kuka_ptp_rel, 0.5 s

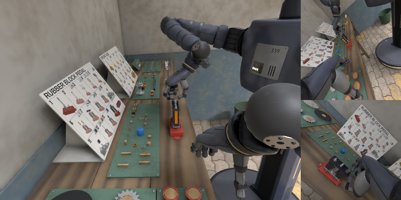R joints 110 41 -112 139 59 -87 113, 419 -138 120, 0 -1 -100, 98 -21 0, 6, tips 18 32 107, 18 62 108, 6 43 74, -10 40 65, -22 40 58. L joints 53 48 -30 92 99 -102 -59, 496 265 140, 1 0 -100, 11 99 0, 96, tips 15 12 123, 21 -106 124, 4 -106 125, -13 -107 122, -28 -104 102. Torso joints 639. Base. Camera 708 494 447, -24 -87 -42, -95 30 -7

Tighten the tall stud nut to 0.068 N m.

R: PTP_REL {A1 -0.47, A2 -5.31, A3 0.63, A4 -5.54, A5 1.44, A6 0.89, A7 -0.07}
R: GRIP(5.2)
R: SET_little({little_x 0.5, little_y -0.5, little_z 1.1})
L: PTP_REL {A1 -0.11, A2 0.10, A3 0.09, A4 -0.59, A5 0.09, A6 -0.06, A7 -0.64}
SET_base({forward 0.0, left 0.0, turn_left -0.08})
